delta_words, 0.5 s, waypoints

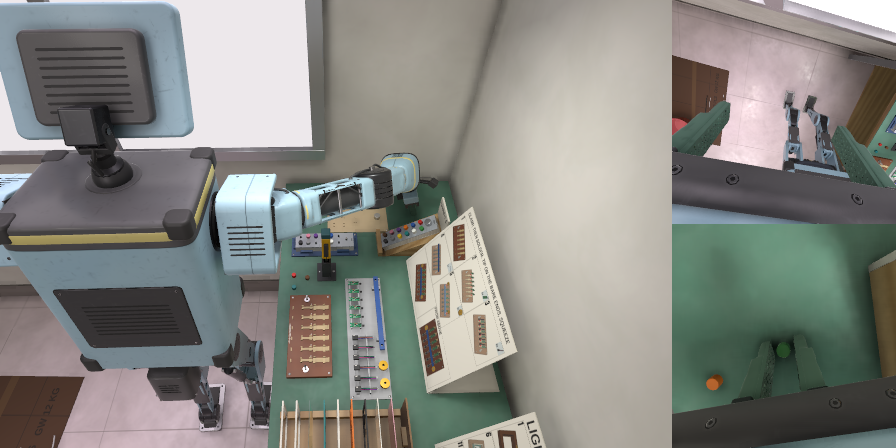R 277 1132 1001, 26 97 1, 2 0 -100, 23. L -694 671 970, 0 100 0, 100 0 3, 110. Base. Camera 1146, 0 77 64, 100 0 0

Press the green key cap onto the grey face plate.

R up 11 tipaway 0 close 23 L up 1 tipaway 0 B500500500
